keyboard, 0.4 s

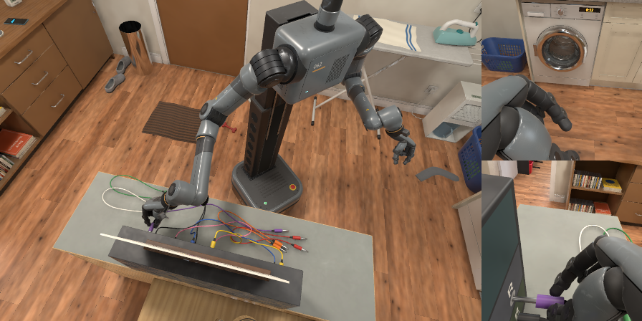R -285 963 308, -13 89 -44, -88 10 47, 1, tips 17 34 123, 24 58 125, 6 45 64, -14 43 57. L 727 909 579, -1 83 -56, -97 -14 -19, 12, tips 17 -27 123, 25 -66 125, 6 -44 75, -13 -40 67. Base. Camera 1076, 4 85 52, 100 -5 0

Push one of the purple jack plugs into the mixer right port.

R> a1 f1 s5 x1
